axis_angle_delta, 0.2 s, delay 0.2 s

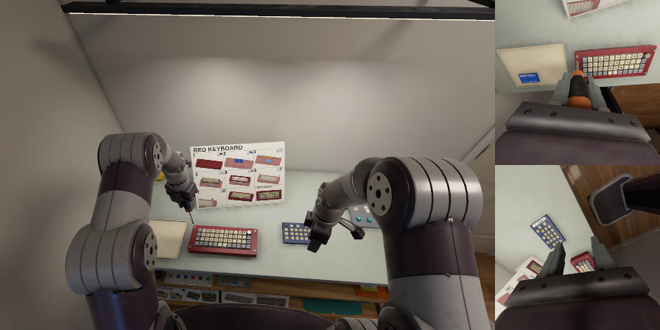R 357 -182 1111, -1 0 -100, -94 33 1, 50. L 487 260 1069, 0 0 -100, -27 -96 0, 30. Base. Head 4 45. Camera 24 5 1769, 70 4 -71, 6 -100 0

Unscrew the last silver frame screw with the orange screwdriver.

right position: 0.0 0.0 0.0
left position: -1.3 0.1 -0.2; rotation: 0.00 0.00 -1.00 46.5; gripper: 0.0
base: 0.0 0.0 0.0
